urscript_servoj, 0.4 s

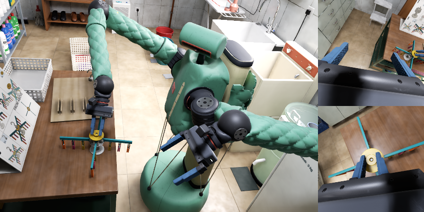R joints 118 14 -107 117 -93 36 37, 575 266 954, 17 60 -78, 96 -28 0, 25. L joints 73 137 -44 132 -67 54 13, 361 643 1193, 78 7 -62, 11 -99 2, 110. Torso joints 487. Base. Camera 560 1081 1770, -23 -75 -62, -97 19 13
servoj([2.0547, 0.2443, -1.8616, 2.0469, -1.6151, 0.6239, 0.6375]) # right
rq_move(197) # right
servoj([1.2686, 2.3970, -0.7677, 2.3043, -1.1615, 0.9396, 0.2255]) # left
rq_move(0) # left
set_torso([0.487])
set_base([0.000, 0.000, 0.0000])

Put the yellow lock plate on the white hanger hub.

servoj([2.0371, 0.2383, -1.8757, 2.0499, -1.6567, 0.6160, 0.6614]) # right
rq_move(255) # right
set_base([0.000, 0.000, -0.0001])
